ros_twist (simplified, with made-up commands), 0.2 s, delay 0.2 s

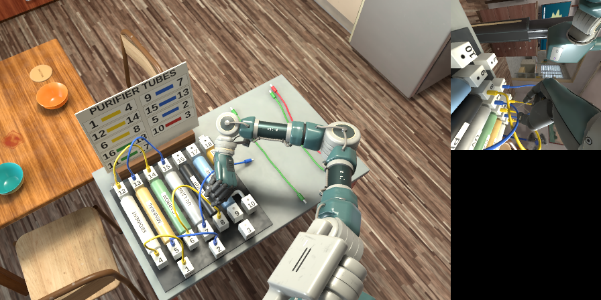R 415 -213 961, 28 71 -65, -86 48 15, 12, tips 15 28 124, 15 66 125, 7 43 74, -10 40 66, -22 39 60. Base. Camera 132 190 2092, 25 -43 -87, -87 -49 -1

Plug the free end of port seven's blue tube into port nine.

twist: {linear: {x: 0.000, y: -0.110, z: -0.044}, angular: {x: -0.61, y: 0.14, z: -0.25}}
gripper: {position: 0.011}
thumb: {thumb_x: 0.000, thumb_y: 0.000, thumb_z: 0.000}
index: {index_x: 0.000, index_y: 0.000, index_z: 0.000}
middle: {middle_x: 0.000, middle_y: 0.000, middle_z: 0.000}
ring: {ring_x: 0.000, ring_y: 0.000, ring_z: 0.000}
little: {little_x: 0.000, little_y: 0.000, little_z: 0.000}
cmd_vel: {linear: {x: 0.000, y: 0.000}, angular: {z: 0.00}}
